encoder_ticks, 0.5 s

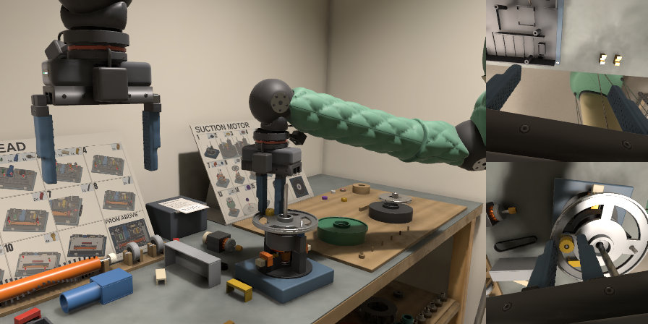R joints 35 23 -64 112 43 -105 142, 572 34 962, -1 -1 -100, -95 -32 1, 26. L joints 50 85 -72 138 71 -78 55, 457 407 1106, 0 0 -100, 0 -100 0, 110. Torso joints 930. Base. Camera -29 580 1204, 77 -61 -18, -62 -79 1
2452,2308,1322,3322,2538,852,3661,26,2616,3017,1226,3622,2852,1163,2671,110,930,0,0,2048

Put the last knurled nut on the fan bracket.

2471,2339,1328,3342,2568,855,3580,26,2616,3017,1226,3622,2852,1162,2671,110,930,0,0,2048
